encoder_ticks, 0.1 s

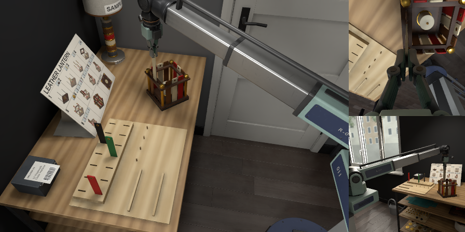R joints 29 99 241 241 0 -100 18, 860 -454 283, 0 0 -100, -73 -68 0, 3. Torso joints 626. Base. Camera 604 458 917, 12 -66 -74, -98 -19 1
2380,3179,241,241,2047,916,2248,3,626,0,0,2048

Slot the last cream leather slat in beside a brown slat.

2380,3147,237,237,2047,948,2248,0,626,0,0,2048
